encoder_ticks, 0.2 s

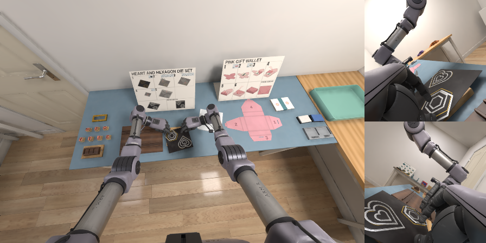R joints 39 -2 34 68 -91 -104, 503 -29 40, -13 55 -82, -7 82 56, 9, tips 15 30 124, 22 64 126, 5 44 75, -11 40 66, -27 38 60. L joints 35 0 48 60 -99 -100, 497 89 42, -14 -39 -91, 17 89 -41, 10, tips 15 -29 124, 22 -64 125, 5 -44 74, -11 -40 67, -27 -38 60. Torso joints 621. Base. Head -3 66. Camera 220 -3 831, 41 -2 -91, -5 -100 0
2495,2023,2430,2827,1013,859,9,15,30,124,22,64,126,5,44,75,-11,40,66,-27,38,60,2443,2049,2596,2728,923,913,10,15,-29,124,22,-64,125,5,-44,74,-11,-40,67,-27,-38,60,621,0,0,2048,2014,2798

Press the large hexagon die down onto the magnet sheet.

2519,2023,2373,2826,1026,828,10,15,29,124,22,64,126,5,43,74,-11,40,66,-27,37,60,2447,2050,2580,2726,930,904,10,15,-29,124,22,-63,126,5,-44,75,-11,-40,66,-27,-38,60,621,0,0,2048,2013,2798
